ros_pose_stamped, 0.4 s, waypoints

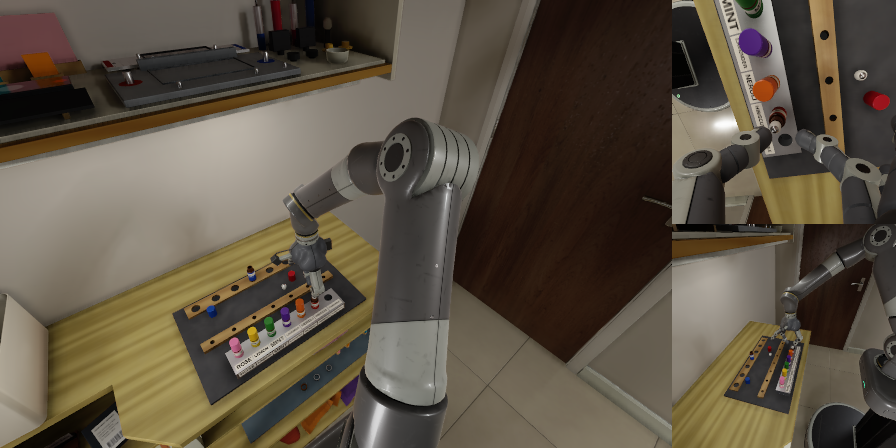R 527 -152 122, -7 2 -100, 98 -19 -7, 26, tips 0 -26 176, 30 115 164, 0 23 178, -30 119 162. Base. Camera 10 109 841, 64 -42 -64, -56 -83 0
pose: {position: {x: 0.5275, y: -0.1518, z: 0.1217}, orientation: {x: -0.771, y: -0.635, z: 0.022, w: 0.029}}
gripper: {position: 0.0255}
thumb: {thumb_x: 0.0000, thumb_y: -0.0255, thumb_z: 0.1755}
index: {index_x: 0.0303, index_y: 0.1155, index_z: 0.1641}
middle: {middle_x: 0.0000, middle_y: 0.0233, middle_z: 0.1783}
ring: {ring_x: -0.0303, ring_y: 0.1188, ring_z: 0.1618}
base: {forward: 0.0000, left: 0.0000, turn_left: 0.000}

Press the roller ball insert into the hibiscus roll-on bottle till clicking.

pose: {position: {x: 0.5422, y: -0.1544, z: 0.1125}, orientation: {x: -0.770, y: -0.634, z: 0.043, w: 0.053}}
gripper: {position: 0.0262}
thumb: {thumb_x: 0.0000, thumb_y: -0.0262, thumb_z: 0.1755}
index: {index_x: 0.0303, index_y: 0.1243, index_z: 0.1572}
middle: {middle_x: 0.0000, middle_y: 0.0236, middle_z: 0.1783}
ring: {ring_x: -0.0303, ring_y: 0.1241, ring_z: 0.1574}
base: {forward: 0.0001, left: 0.0000, turn_left: 0.000}
